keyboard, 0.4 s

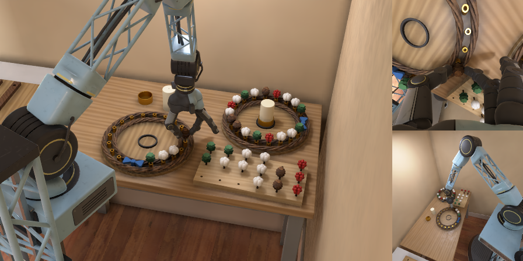R -27 1188 1434, -1 100 -1, 92 1 39, 23, tips 0 -23 175, 30 101 174, 0 23 177, -30 101 174. Base. Camera 1271, 1 64 77, 100 -1 0

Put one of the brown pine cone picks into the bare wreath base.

> f4 z3 thumb 0 -7 2 middle 0 10 3
